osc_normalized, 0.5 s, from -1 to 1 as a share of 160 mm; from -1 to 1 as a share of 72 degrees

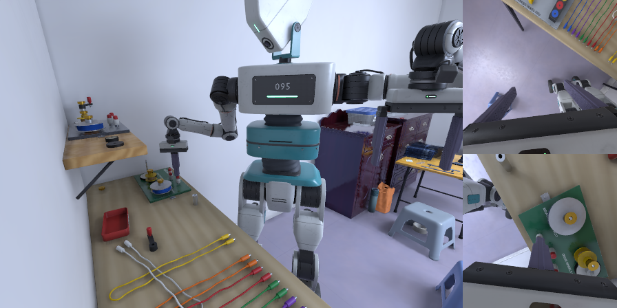R 15 -515 73, 0 0 -100, 28 -96 0, 0. L 350 311 319, 0 0 -100, 0 -100 0, 128. Base. Camera 935 51 515, -91 -27 -32, -28 96 -3

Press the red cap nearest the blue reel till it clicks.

[0.000, -0.001, -0.110, 0.000, 0.000, 0.000, 1.00, 0.000, 0.000, 0.000, 0.000, 0.000, 0.000, -1.00, 0.000, 0.000, 0.000]
